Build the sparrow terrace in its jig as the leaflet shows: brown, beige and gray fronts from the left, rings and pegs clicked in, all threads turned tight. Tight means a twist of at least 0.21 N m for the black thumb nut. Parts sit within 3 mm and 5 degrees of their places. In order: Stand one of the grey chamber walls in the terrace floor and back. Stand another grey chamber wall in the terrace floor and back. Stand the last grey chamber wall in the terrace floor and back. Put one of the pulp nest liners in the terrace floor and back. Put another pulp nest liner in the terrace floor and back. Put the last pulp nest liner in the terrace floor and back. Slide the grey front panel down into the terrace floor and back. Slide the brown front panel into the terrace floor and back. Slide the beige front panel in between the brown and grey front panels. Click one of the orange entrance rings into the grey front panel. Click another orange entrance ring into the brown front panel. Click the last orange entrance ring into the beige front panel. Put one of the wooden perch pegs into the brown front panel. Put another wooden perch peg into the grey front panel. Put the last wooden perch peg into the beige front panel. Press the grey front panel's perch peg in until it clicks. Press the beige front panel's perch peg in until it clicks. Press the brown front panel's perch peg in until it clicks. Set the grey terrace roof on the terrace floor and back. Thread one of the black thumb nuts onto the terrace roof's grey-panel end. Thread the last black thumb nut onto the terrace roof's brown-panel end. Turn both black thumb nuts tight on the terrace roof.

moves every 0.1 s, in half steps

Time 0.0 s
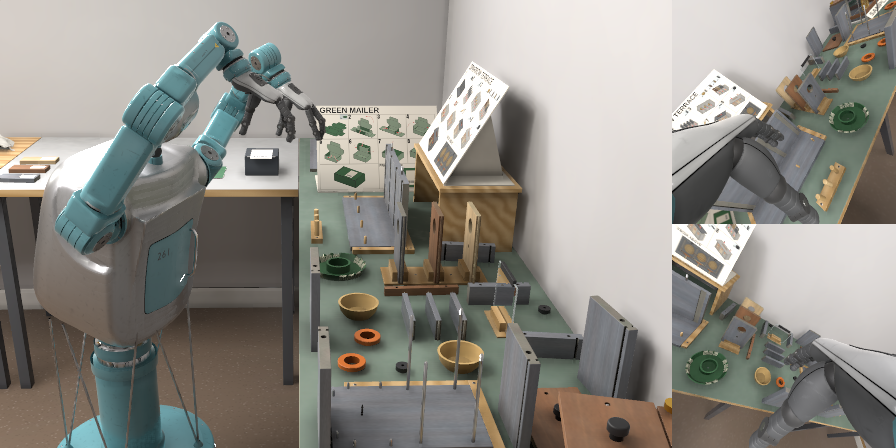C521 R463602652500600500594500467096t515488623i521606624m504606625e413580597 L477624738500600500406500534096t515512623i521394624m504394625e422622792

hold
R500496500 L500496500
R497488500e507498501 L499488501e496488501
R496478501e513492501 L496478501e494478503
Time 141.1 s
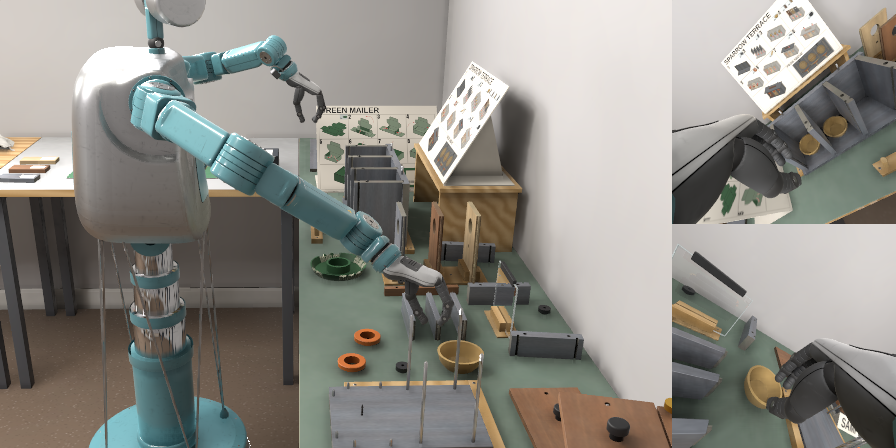C521 R551676574527595486585470456024t515528624i522566625m504566625e458597574 L482623783500600500402500480022t515472625i521435626m504435626e400594820

hold
R507524493501502501500
R514548489
R520562489
R518562490
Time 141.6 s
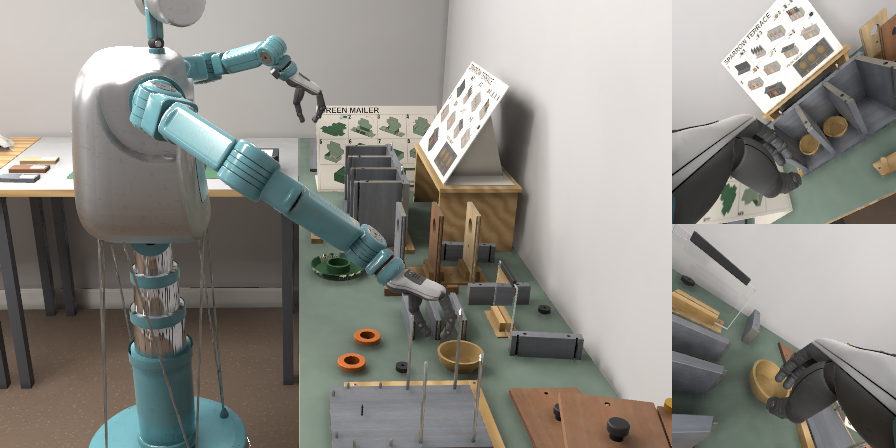C521 R553684572526596487585471455024t515528624i522566625m504566625e462603579 L482623783500600500402500480022t515472625i521435626m504435626e400594820

R514554492
R511540494
R506522497
hold
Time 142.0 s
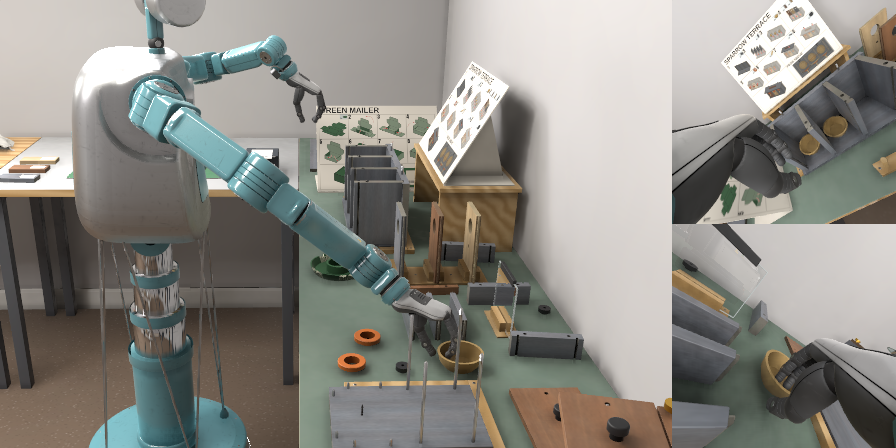C521 R556693571526596487585471455024t515528624i522566625m504566625e464610586 L482623783500600500402500480022t515472625i521435626m504435626e400594820

hold
hold
Rt500504500i500495500m500495500
hold
Ri500494500m500495500
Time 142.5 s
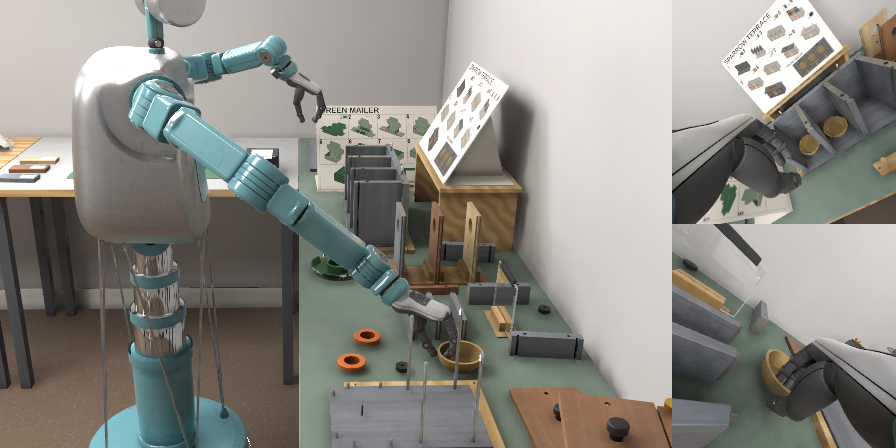C521 R556693571526596487585471455016t515531624i522562626m504562625e464610586 L482623783500600500402500480022t515472625i521435626m504435626e400594820

Rt500503500i500494500m500495500
Rt500503500i500494500m500495500
Ri500494500m500495500
Rt500503501i499494500m500495500
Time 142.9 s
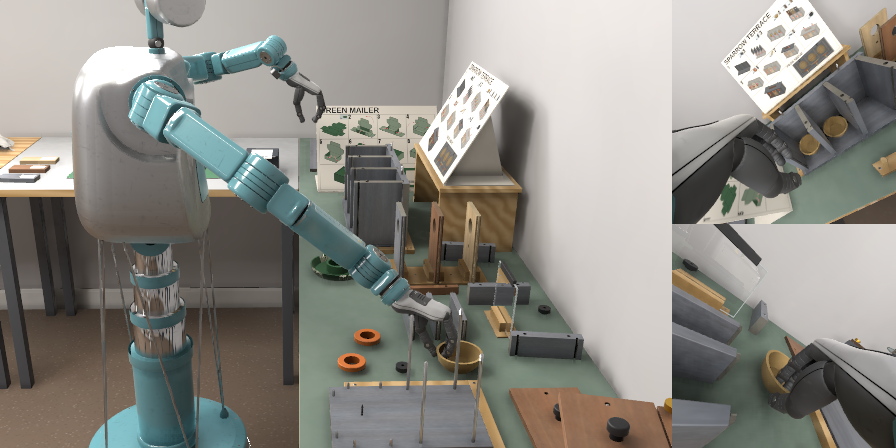C521 R556693571526596487585471455007t515534624i522555626m504556625e464610586 L482623783500600500402500480022t515472625i521435626m504435626e400594820

Rt500503501i499494500m500495500
Rt500504500m500495500
Rt500504499m500498499
Rt500506498i500496498
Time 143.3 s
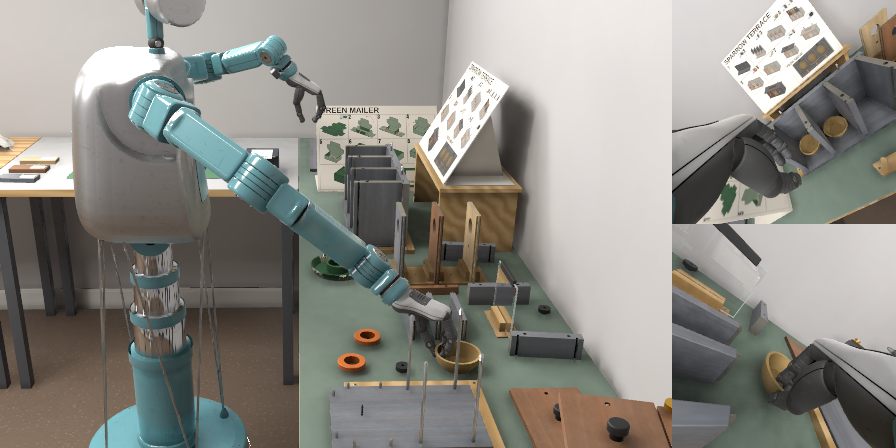C521 R556693571526596487585471455002t515535625i521552626m504553626e464610586 L482623783500600500402500480022t515472625i521435626m504435626e400594820

Rt500508497i500494497m500498498
R500486500i500494498
R500462500e500466480
R500434500
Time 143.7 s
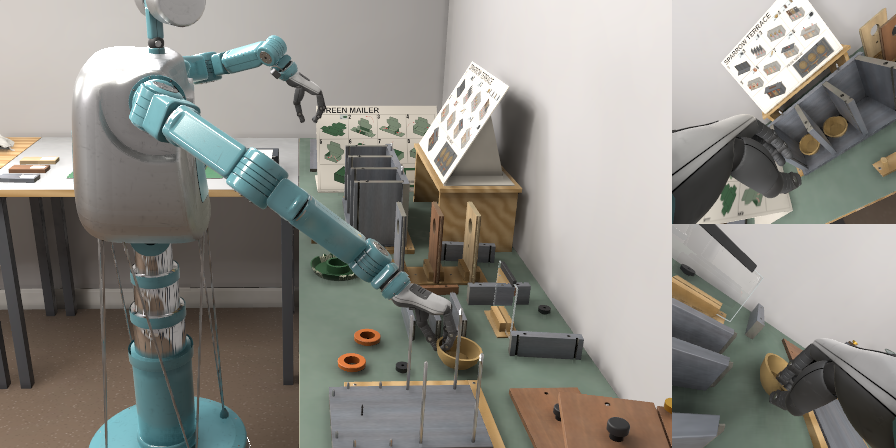C521 R556687571526596487585471456001t515536624i522552626m504553625e464607584 L482623783500600500402500480022t515472625i521435626m504435626e400594820

R500414500
R491414517500498500500
R480430545500494500500
R470456572500492500500
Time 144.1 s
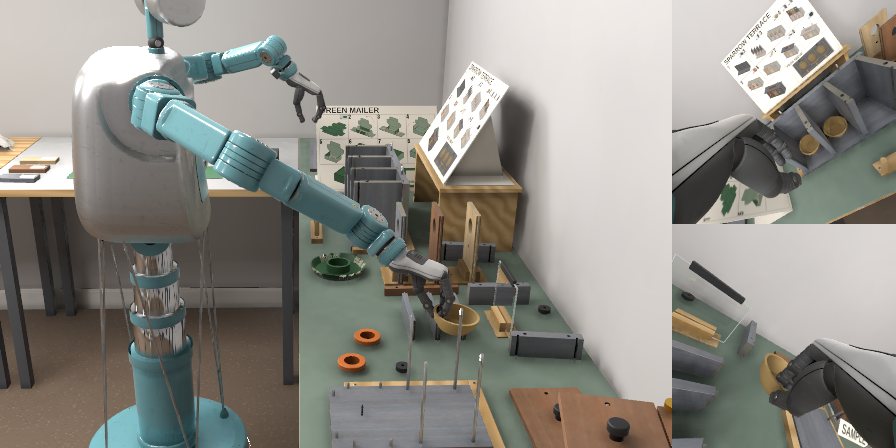C521 R554673575526596487585470457001t515536624i522551626m504553625e460596575 L482623783500600500402500480022t515472625i521435626m504435626e400594820

R463480588500490500500e489482486
R460496593501490501500
R462500592501490501500
R466500579500490500500
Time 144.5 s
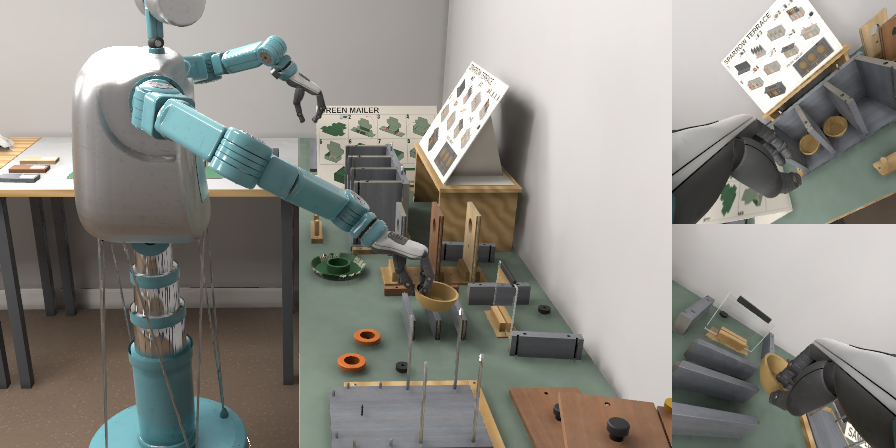C521 R545670596527596489588471464001t515536624i522551626m504553625e458594573 L482623783500600500402500480022t515472625i521435626m504435626e400594820

R472502562500492500500
R483502540
R493500518501498501500
R499500504
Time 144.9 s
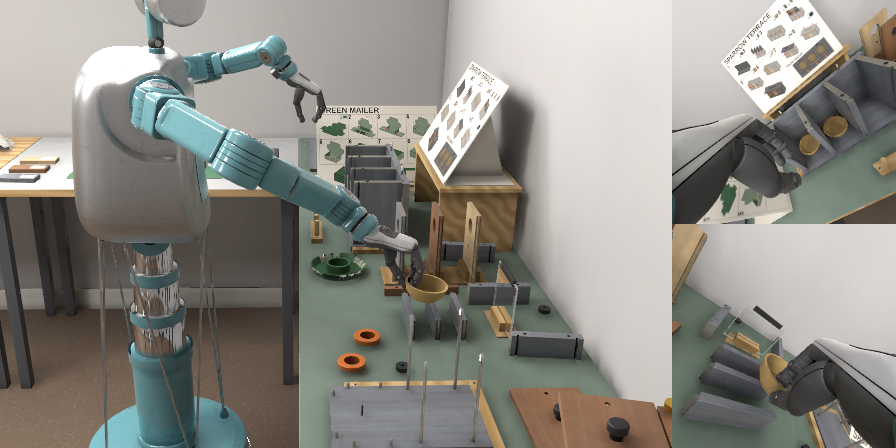C521 R542670603527596490590471466001t515536624i522551626m504553625e459595574 L482623783500600500402500480022t515472625i521435626m504435626e400594820

hold
hold
Rt502507498 B499504500
B495515500
B490530500
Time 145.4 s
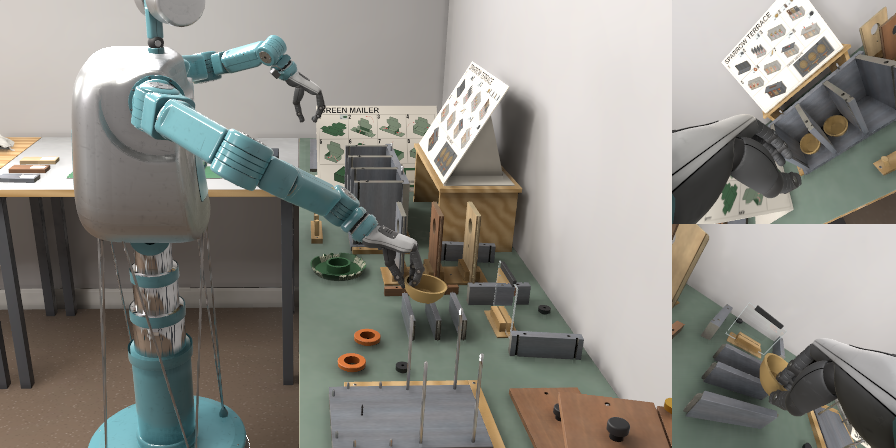C521 R541671605527596491590471466001t516536624i522551626m504553625e457595576 L481623785500600501402500480022t515472625i521435626m504435626e399594822

B486542500
B484549500
B484550500
B486544500
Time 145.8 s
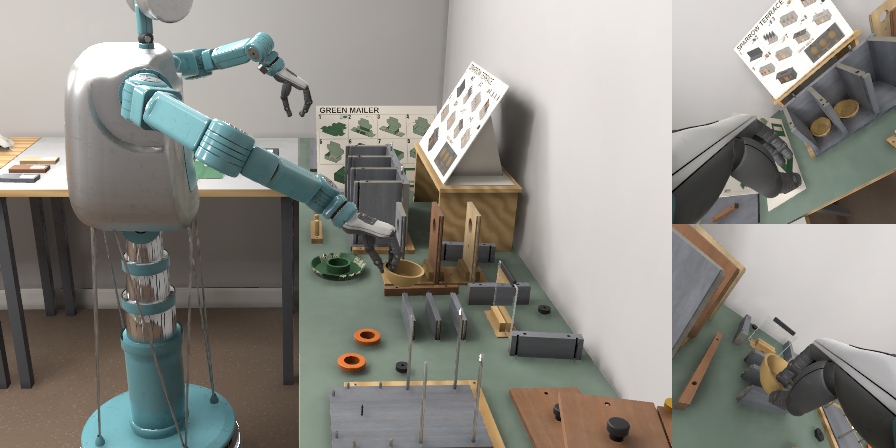C521 R530670624527596490590471467001t516536624i522551626m504553625e447595595 L470623804500600500402500480022t515472625i521435626m504435626e388594841

B490532500
B494517500
hold
hold
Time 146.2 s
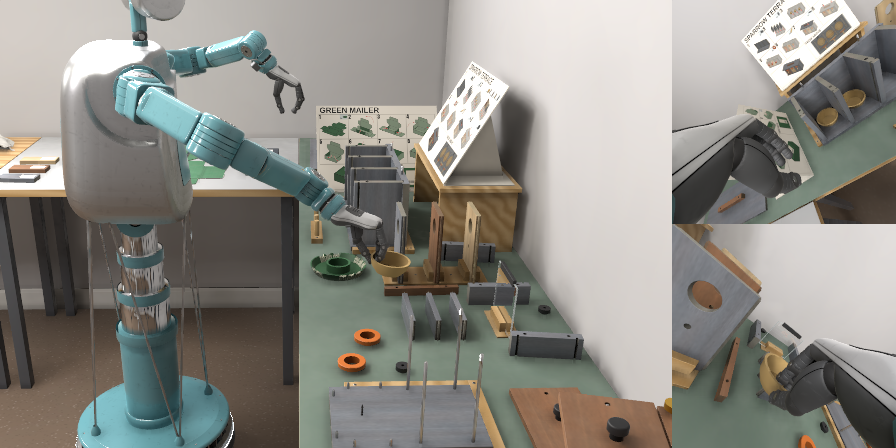C521 R525670633527596490590471467001t516536624i522551626m504553625e442595603 L465623813500600500402500480022t515472625i521435626m504435626e383594850

hold
Rt501507498i499493497
hold
hold
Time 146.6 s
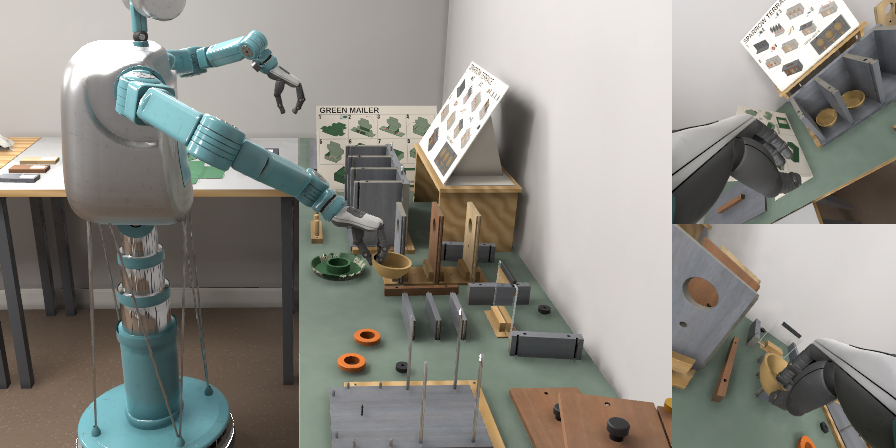C521 R525670632527596490590471467001t516536624i521551626m504553625e442595603 L465623813500600500402500480022t515472625i521435626m504435626e384594849

hold
R482500518500498500500
R462500538500496500500
R445500555500494500500
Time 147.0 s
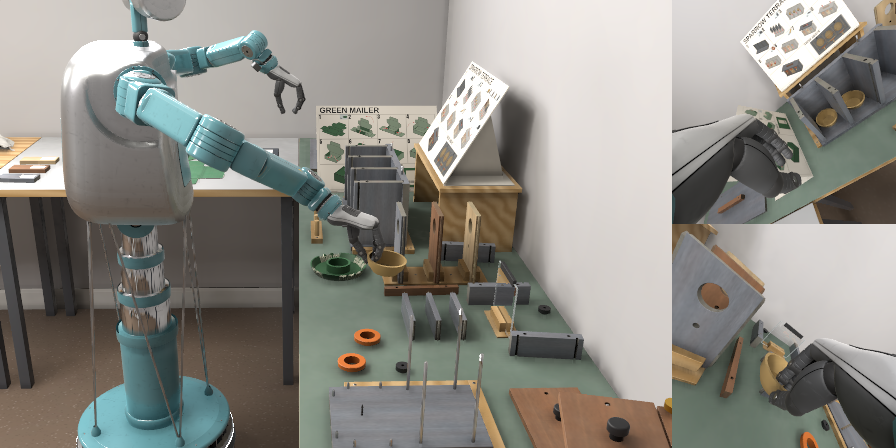C521 R522670636527596491590471468001t516536624i521551626m504553625e442595602 L465623812500600500402500480022t515472625i521435626m504435626e384594849

R435500568500492500500
R431500575500490500500e504504504
R431500578500490500500
R436500581500490500500
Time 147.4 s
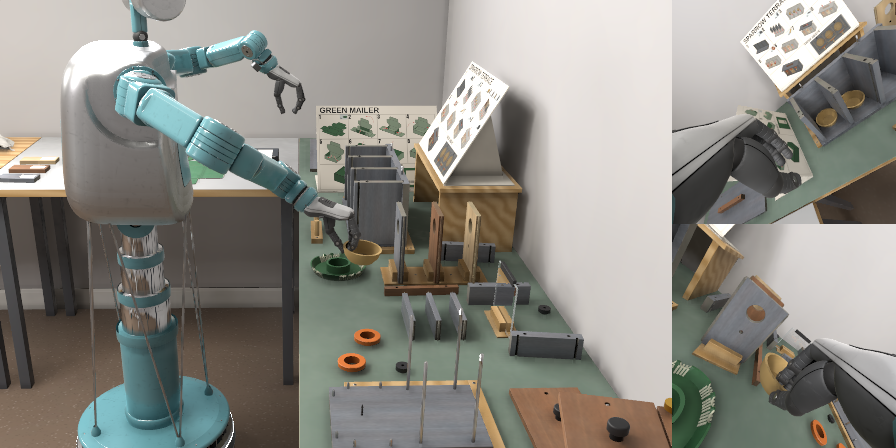C521 R507670651528596492592471474001t516536624i521551626m504553625e442597603 L465623813500600500402500480022t515472625i521435626m504435626e384594849

R440500585500490500500
R448500589500490500500e534516540
R453500592500488500500
R456500595500488500500
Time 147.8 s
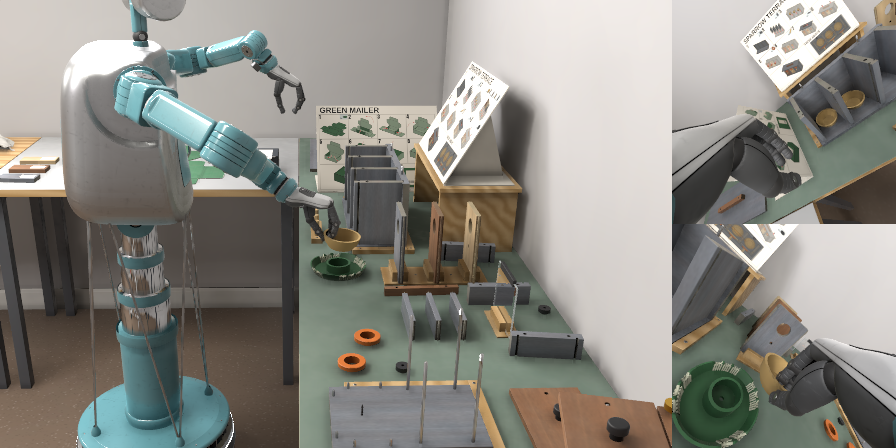C521 R496670670529595495594470481001t516536624i521551626m504553625e448601611 L465623812500600500402500480022t515472625i521435626m504435626e384594849

R456502595499488501500e538526564
R459500595500488500500e538524572
R459500595500488500500e532526575
R460502596501488501500e528528579
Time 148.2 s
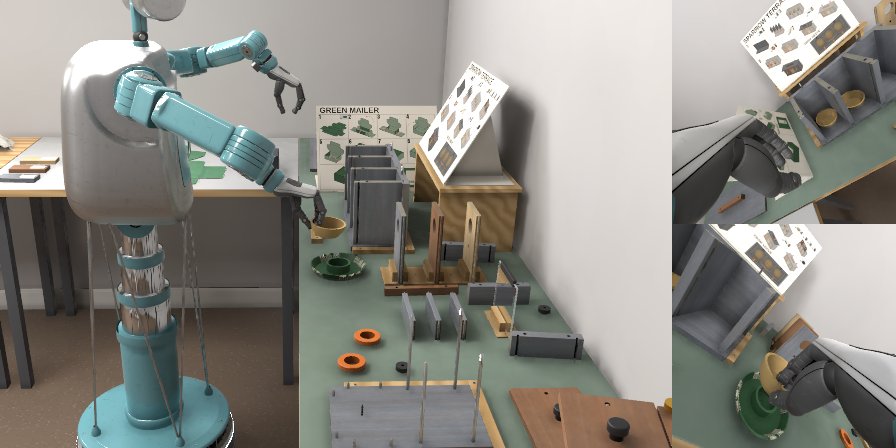C521 R487670690530595497595470489001t516536624i521551626m504553625e456607625 L465623812500600500402500480022t515472625i521435626m504435626e384594849

R467500598501488501500e525524585
R477500599500488500500e521520589
R487500600500488500500e515518589
R496500600500488500500e511514585
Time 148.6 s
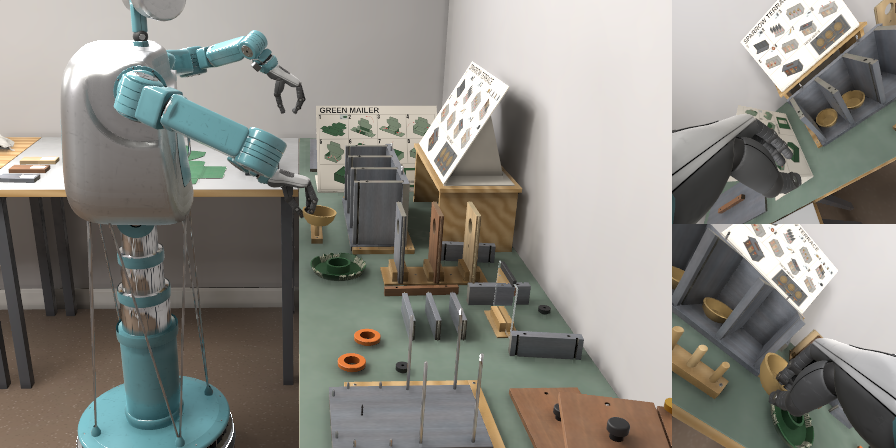C521 R482670711529596499596471497001t516536624i521551626m504553625e461611644 L465623813500600500402500480022t515472625i521435626m504435626e384594849

R501500595500488500500e507508578
R504500578500490500500e503504562
R504498555e500502545
R503498528500496500500
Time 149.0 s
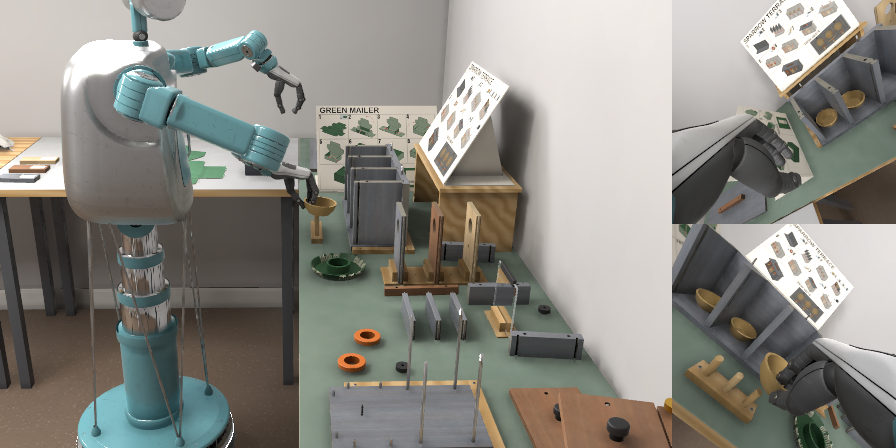C521 R482670727529596501596471503001t516536624i521551626m504553625e461612657 L465623813500600500402500480022t515472625i521435626m504435626e384593849

R501500510
hold
hold
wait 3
R500500497
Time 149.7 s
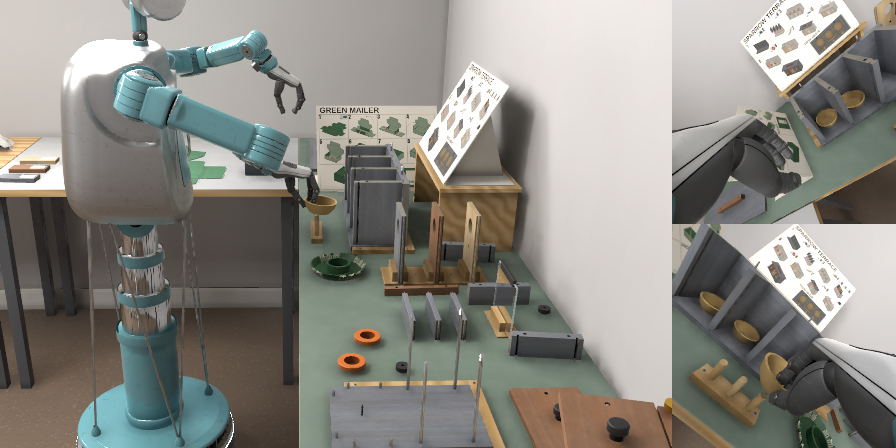C521 R483670729529596501595471505001t516536624i521551626m504553625e461612658 L465623812500600500402500480022t515472625i521435626m504435626e384593849

hold
hold
hold
R527506501501500496500
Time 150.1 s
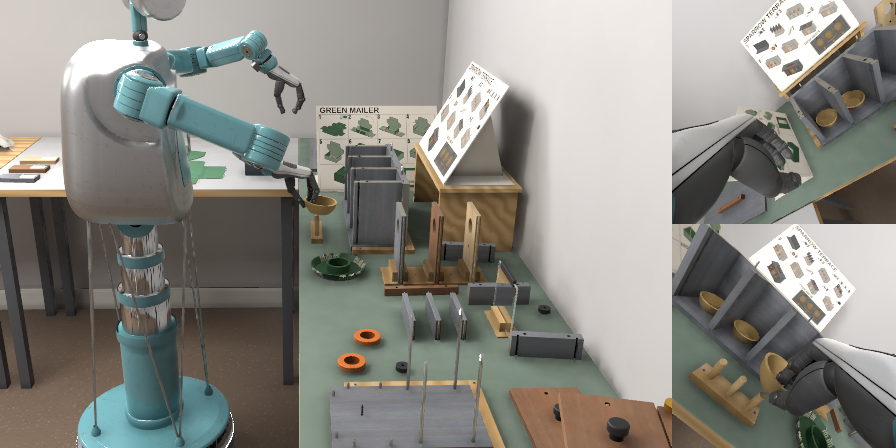C521 R483670729530596501595470505001t516536624i521551626m504553625e461612658 L465623813500600500402500480022t515472625i521435626m504435626e384593849

R555512504503500489500
R582520506503500486500e501500504
R595524507503500486500e501500510
R603530507e500502514
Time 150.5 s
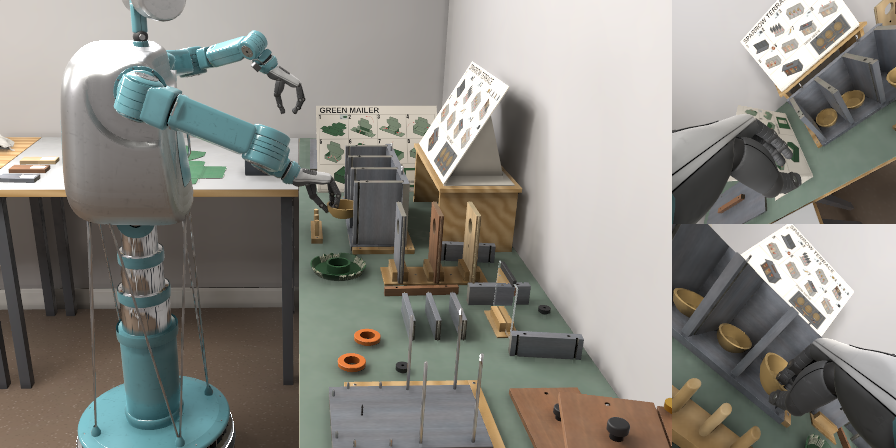C521 R501675730538592503592462504001t516536624i521551626m504553625e461613659 L465623813500600500402500480022t515472625i521435626m504435626e384594849

R602536506501500496500e496508521
R595540504e493512527
R585540503e490514533
R558540504e489518531
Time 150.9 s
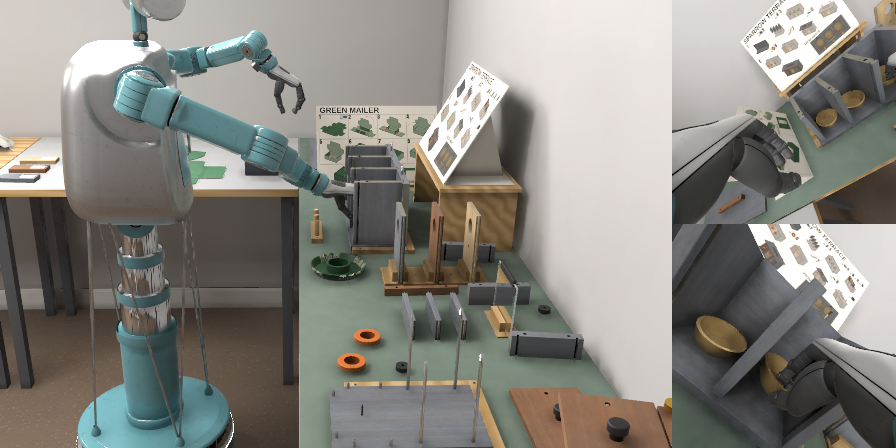C521 R520683730539592503592461503001t516536624i521551626m504553625e460615665 L465623812500600500402500480022t515472625i521435626m504435626e384594849

R531538503e487520524
R510526501e491514514
hold
hold
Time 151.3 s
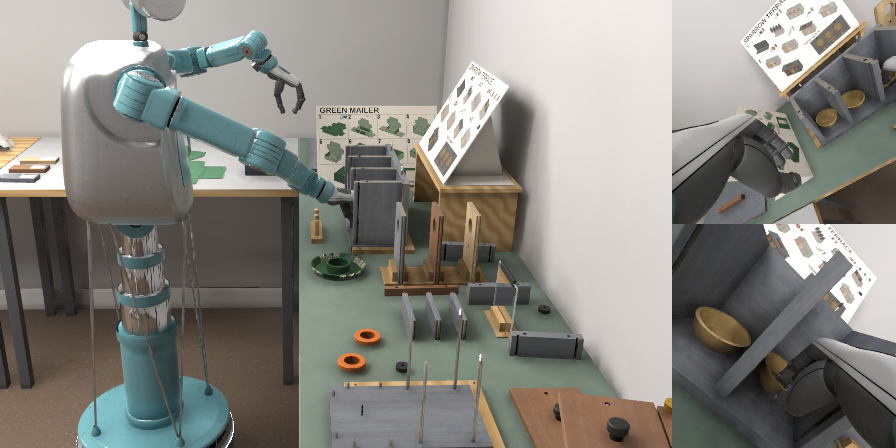C521 R522687731539592503592461503001t516536624i521551626m504553625e458617668 L465623812500600500402500480022t515472625i521435626m504435626e384594849

R500500500
hold
R500504500
R499508499
R499510499500498500500
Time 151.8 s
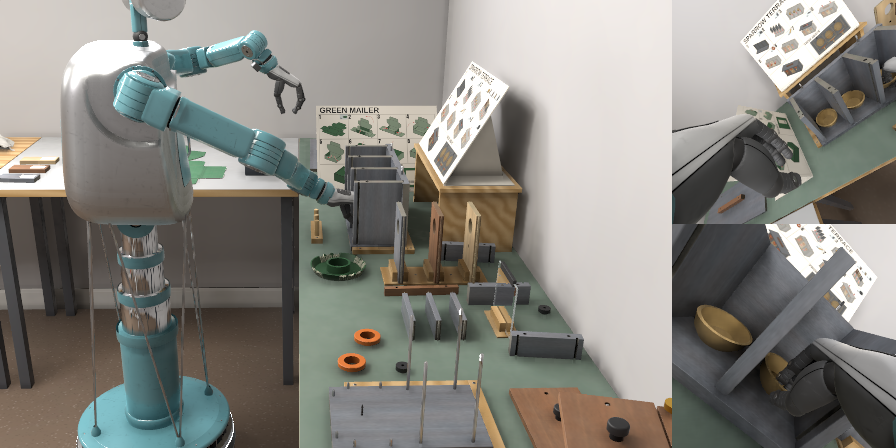C521 R522688731539592503592461503001t516536624i521551626m504553625e458618668 L465623812500600500402500480022t515472625i521435626m504435626e384594849

hold
R500502500
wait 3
Rt501505499i499496499m500499500
Rt500502500i500499500
